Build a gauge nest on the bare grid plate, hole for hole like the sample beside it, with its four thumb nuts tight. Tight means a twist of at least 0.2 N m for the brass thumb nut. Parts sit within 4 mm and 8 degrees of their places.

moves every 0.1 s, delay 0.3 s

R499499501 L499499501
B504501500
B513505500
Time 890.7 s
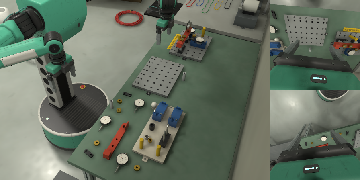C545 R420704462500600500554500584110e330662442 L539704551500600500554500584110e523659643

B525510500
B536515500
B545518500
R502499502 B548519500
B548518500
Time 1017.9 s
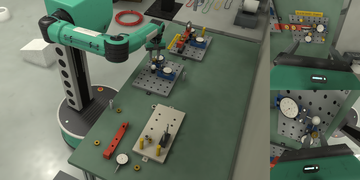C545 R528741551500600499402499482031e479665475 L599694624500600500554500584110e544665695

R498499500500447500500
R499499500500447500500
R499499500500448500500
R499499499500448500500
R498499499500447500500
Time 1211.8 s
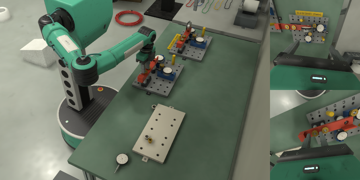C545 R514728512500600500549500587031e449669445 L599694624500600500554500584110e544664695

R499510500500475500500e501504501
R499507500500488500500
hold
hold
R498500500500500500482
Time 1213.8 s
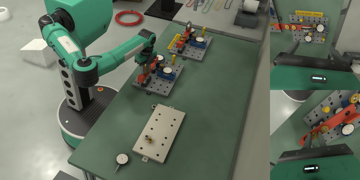C545 R514732512500600500585500553024e449671445 L599694624500600500554500584110e544664695

R499499500500552500500
R499499500500552501500
R498499500500552500500
R498499500500552500500
R499499500500553500500
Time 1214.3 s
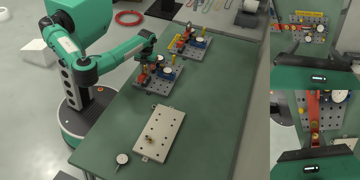C545 R514732512500600500591500457024e449671445 L599694624500600500554500584110e544666695

R499499500500553500500
R499499500500552500500e501498500
R499499500500552500500 Le500497500
R499499500500553500500e500497500
R498499500500553500500
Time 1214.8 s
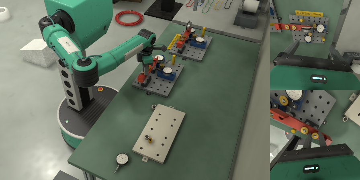C545 R514732512500600500513500401024e449671445 L599694624500600500554500584110e544665695

R499498500500552500500
R499498499500552500500
R498498499500552500500
R498498500500552500500
R499498500500549500500
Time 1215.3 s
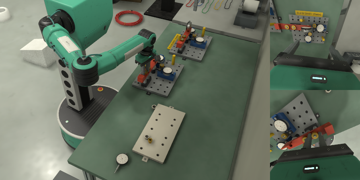C545 R514732512500600500423499436024e449670446 L599694624499600500554500584110e544665695

R499498500500531500500
hold
hold
hold
R498498500500500500510
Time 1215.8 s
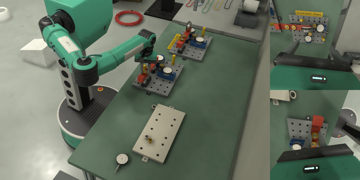C545 R514732512500600500401500516024e449670445 L599694624500600500554500584110e544665695

R498498500500500500507
hold
hold
R499497499500496500500
R499491499500488500500
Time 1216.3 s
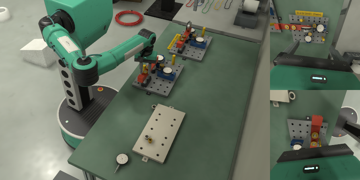C545 R513732513500600500401500517031e449670445 L599694624500600500554500584110e544665695

R499490500500474500500
R499495500500459499500e500496500
R498498500500450499500
R498499499500447500500
R499500499500447500500
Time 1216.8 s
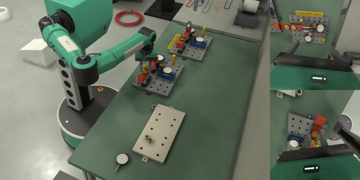C545 R514729513499600500401499488031e449669446 L599694624500600500554500584110e544665695

R499499500500447500500
R499499500500447500500
R499499500500446500500e500500500
R498499500500447500500
R498499500500447500500
